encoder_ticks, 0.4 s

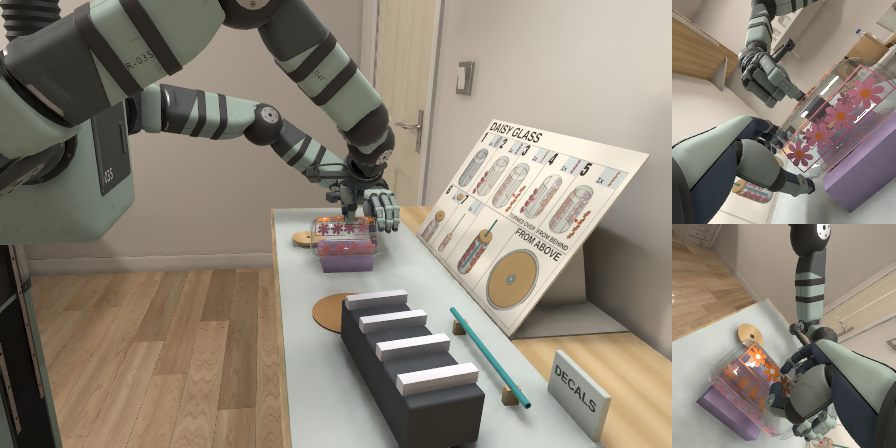R joints 127 -3 23 88 -28 -23 -58, 493 80 97, 1 14 -99, 5 99 14, 9, tips 15 24 90, 15 54 92, 6 38 54, -8 36 48. L joints 86 26 36 47 -71 -51 -53, 557 88 65, -2 -67 -74, -1 74 -67, 58, tips 13 -3 106, 17 -77 105, 3 -70 104, -10 -71 102. Torso joints 699. Base. Camera 342 -687 356, 16 93 -32, 99 -16 3
3495,2018,2314,3051,1727,1787,1390,9,15,24,90,15,54,92,6,38,54,-8,36,48,3024,2348,2463,2584,1239,1470,1442,58,13,-3,106,17,-77,105,3,-70,104,-10,-71,102,699,0,0,2048

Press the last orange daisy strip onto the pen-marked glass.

3479,2017,2311,3041,1717,1782,1374,0,15,26,89,15,50,90,6,38,54,-8,36,48,3023,2348,2464,2583,1239,1468,1442,43,13,-13,106,17,-67,106,3,-69,104,-10,-70,102,699,0,0,2048
